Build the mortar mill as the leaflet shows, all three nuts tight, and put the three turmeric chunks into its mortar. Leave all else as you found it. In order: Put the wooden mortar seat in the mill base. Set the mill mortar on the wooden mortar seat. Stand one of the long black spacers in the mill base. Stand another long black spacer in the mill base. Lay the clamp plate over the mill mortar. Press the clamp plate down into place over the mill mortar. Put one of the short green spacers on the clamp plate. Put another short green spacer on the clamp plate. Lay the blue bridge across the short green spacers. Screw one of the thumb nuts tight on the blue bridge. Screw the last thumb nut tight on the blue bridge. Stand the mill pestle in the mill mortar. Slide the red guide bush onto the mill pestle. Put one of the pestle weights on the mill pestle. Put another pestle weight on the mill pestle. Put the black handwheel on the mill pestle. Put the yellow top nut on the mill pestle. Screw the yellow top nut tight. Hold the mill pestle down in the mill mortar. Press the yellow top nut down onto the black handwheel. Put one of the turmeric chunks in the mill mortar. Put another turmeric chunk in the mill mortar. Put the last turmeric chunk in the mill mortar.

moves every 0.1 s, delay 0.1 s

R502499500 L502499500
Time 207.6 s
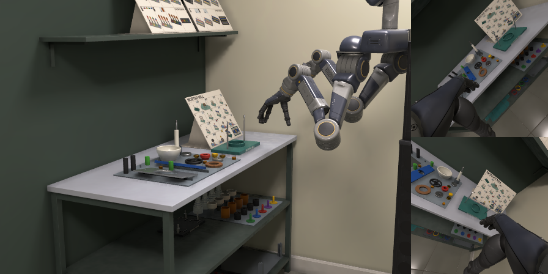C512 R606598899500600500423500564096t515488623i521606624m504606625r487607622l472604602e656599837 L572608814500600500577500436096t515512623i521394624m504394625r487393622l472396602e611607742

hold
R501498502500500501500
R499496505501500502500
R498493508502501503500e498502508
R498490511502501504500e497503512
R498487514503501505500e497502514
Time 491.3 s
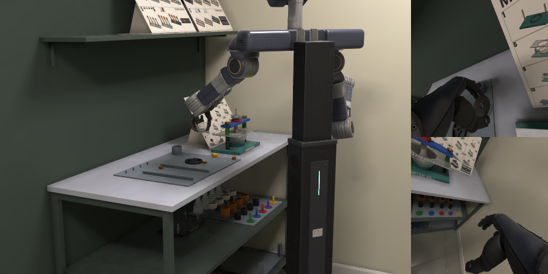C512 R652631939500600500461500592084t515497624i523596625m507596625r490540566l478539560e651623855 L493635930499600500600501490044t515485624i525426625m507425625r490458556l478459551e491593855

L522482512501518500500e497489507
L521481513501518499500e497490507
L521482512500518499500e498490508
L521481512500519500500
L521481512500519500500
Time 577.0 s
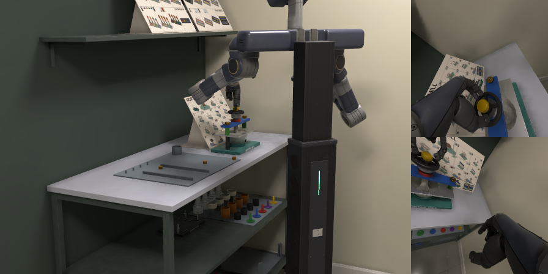C512 R617616951499600500461500592028t515517625i515576626m506544574r490540566l478539560e669612882 L537612958499600500492500400044t515483624i524424625m506424625r490459560l479461555e494583868

Ll500499503
Lr500500504
Lt500499500r500500502
L499499498l500500501
Lt500501500i500498500m500501500
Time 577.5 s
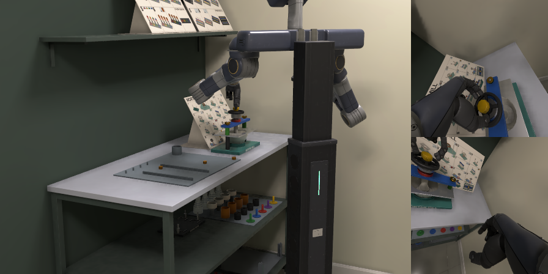C512 R617616951499600500461500592028t515517625i515576626m506544574r490540566l478539560e669612882 L537612958499600500492500400044t515483624i524424625m506424625r490460566l478460558e494582868

Lt500507501i498491501m500509497
Lt500517501i496483501m499525480
L500499499t501522500i495477499m500531459l501501501
Lt500522498i494480498m501522459
Li495487497m501508471
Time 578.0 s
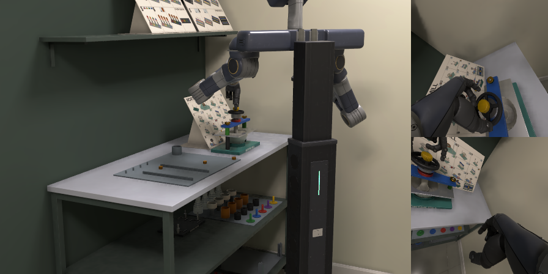C512 R617616951499600500461500592028t515517625i515576626m506544574r490540566l478539560e669612882 L537612958499600500492500400059t515502625i519403626m505454595r490460566l479461559e494582868

Lt500507498m500501490
Lm500500495
Lm500500497
hold
hold
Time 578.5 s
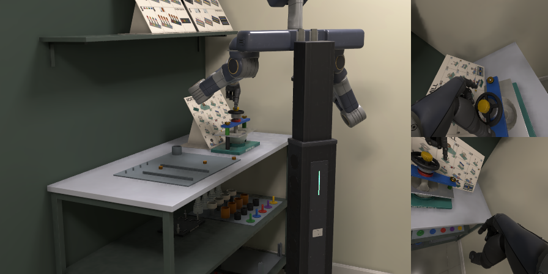C512 R617616951499600500461500592028t515517625i515576626m506544574r490540566l478539560e669612882 L537612958499600500492500400072t515512623i515394623m506457574r490460566l479461559e494582868

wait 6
L500487497t500488502i500513502
L500474493500499500500t500483502i500518502
L499474479500498502500t500484501i500516501e490489498
L498483464500498504500t500489500i500512500
L497501456500498505500t500490500i500512500
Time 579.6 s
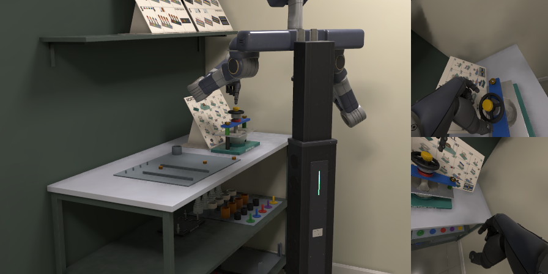C512 R617616951499600500461500592028t515517625i515576626m506544574r490540566l478539560e669612882 L537604954498600500493500400049t515497625i515411625m506457574r490460566l479461559e492579868

L497518453500497505500t500495500i500503500
L497526453499497505500t501485499i501512499m500500498r500499498l500500499e490521472
L497529454499497505500t500497500i500503500m500499500r500499500l500500501e492520471
L497530455499497506500t500498500m500500501l500500501e494521469
R500499499 L497529455499497506500t500495499i500506499m500500501l500500501e496521468
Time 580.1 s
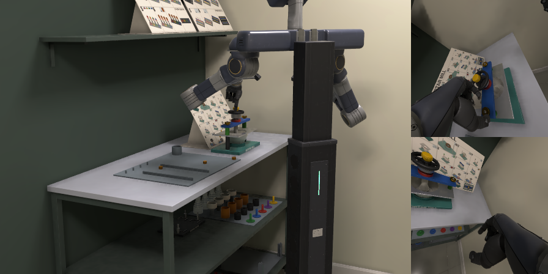C512 R617616951499600500461500592028t515517625i515576626m506544574r490540566l478539560e669612882 L535612930488599500498500400027t516482624i516425625m506457573r490459565l479461559e485588854

L498528454500497505500t499499500i499500500r500500501e497519467
L498528455500497505500
L497531458499498505500
L498535462499498505500i500498500
L499540469499498504500t500501500e499506469
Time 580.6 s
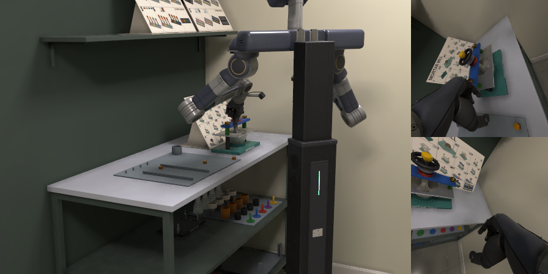C512 R617616951499600500461500592028t515517625i515576626m506544574r490540566l478539560e669612882 L533629906478598499504500400028t515483625i515424625m506457574r490459566l479461560e484599834

Re503497501 L499543476499498503500e497501476
L499541485
L500535492
L500525496
L500516498
